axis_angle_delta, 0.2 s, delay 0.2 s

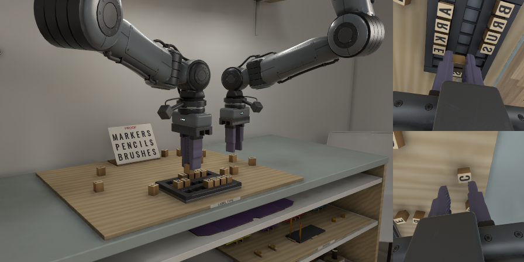R 299 -230 60, -1 0 -100, 22 -98 0, 29. L 184 18 74, 0 0 -100, -100 -5 0, 19. Base. Camera -478 503 296, 79 -59 -17, -60 -80 0

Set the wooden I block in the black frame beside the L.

right position: 0.8 -0.9 -0.3; rotation: -0.07 -0.14 -0.99 3.4
left position: -0.6 -0.3 -0.1; rotation: 0.13 0.14 -0.98 2.5; gripper: 0.9
base: 0.0 0.0 0.0
